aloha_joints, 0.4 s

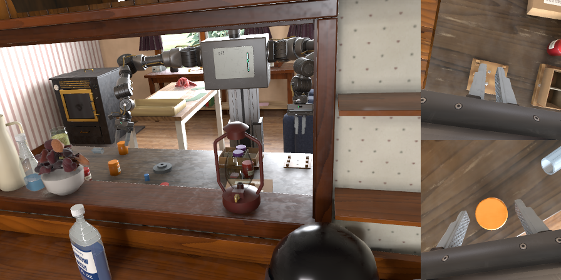R joints 89 89 -117 109 -45 -24 -52, 397 -608 67, 35 -17 -92, -44 -90 0, 76. L joints 107 54 -121 122 -57 -23 -32, 526 344 170, 43 -3 -90, -7 -100 0, 16. Torso joints 869. Camera 2031 355 753, -89 -25 -37, -23 97 -10
[1.875, 0.943, -2.117, 2.125, -0.998, -0.393, -0.550, 0.14, 1.555, 1.560, -2.049, 1.903, -0.779, -0.423, -0.901, 0.69, 0.869]

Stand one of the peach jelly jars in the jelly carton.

[1.875, 0.942, -2.117, 2.125, -0.998, -0.393, -0.549, 0.14, 1.550, 1.568, -2.052, 1.907, -0.761, -0.429, -0.909, 0.33, 0.869]
